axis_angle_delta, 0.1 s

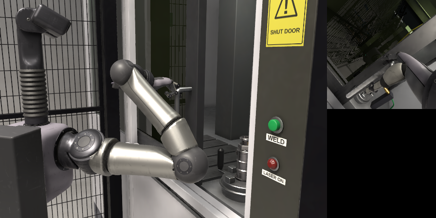R 269 -320 1264, 44 -26 -86, 73 -45 51, 81, tips 13 -10 103, 20 89 104, 5 83 107, -9 34 55. Camera -595 -585 1417, 93 30 -19, 31 -95 0

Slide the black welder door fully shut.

position: -3.9 -4.1 0.1; rotation: 0.01 -0.02 -1.00 8.8; thumb: 0.0 0.0 0.0; index: 0.0 0.0 0.0; middle: -0.3 0.2 0.0; ring: 0.0 0.0 -0.1
